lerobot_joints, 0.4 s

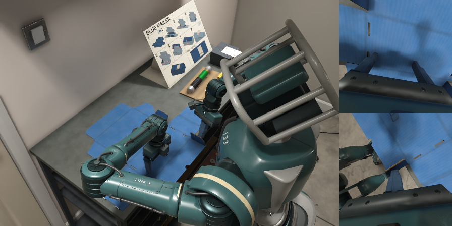R joints 82 65 -96 137 84 -63 2, 301 -149 47, 1 36 -93, 93 -34 -12, 0. L joints 89 23 -103 109 84 -77 87, 378 43 15, 1 0 -100, 0 -100 0, 95. Torso joints 287. Base. Camera -71 588 979, 42 -57 -70, -80 -59 1
{"right_j1.pos": 81.8, "right_j2.pos": 65.5, "right_j3.pos": -96.2, "right_j4.pos": 137.5, "right_j5.pos": 84.1, "right_j6.pos": -63.0, "right_j7.pos": 2.2, "right_grip.pos": 0, "left_j1.pos": 88.6, "left_j2.pos": 23.1, "left_j3.pos": -103.5, "left_j4.pos": 109.3, "left_j5.pos": 83.5, "left_j6.pos": -77.3, "left_j7.pos": 87.1, "left_grip.pos": 87, "t1.pos": 287.3, "forward.pos": 0.0, "left.pos": 0.0, "turn_left.pos": 0.0}

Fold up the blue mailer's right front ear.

{"right_j1.pos": 82.8, "right_j2.pos": 48.3, "right_j3.pos": -99.4, "right_j4.pos": 134.6, "right_j5.pos": 76.2, "right_j6.pos": -74.3, "right_j7.pos": 9.3, "right_grip.pos": 0, "left_j1.pos": 87.5, "left_j2.pos": 22.8, "left_j3.pos": -104.4, "left_j4.pos": 108.5, "left_j5.pos": 82.4, "left_j6.pos": -76.3, "left_j7.pos": 87.0, "left_grip.pos": 87, "t1.pos": 286.2, "forward.pos": -0.1, "left.pos": -0.2, "turn_left.pos": 0.0}
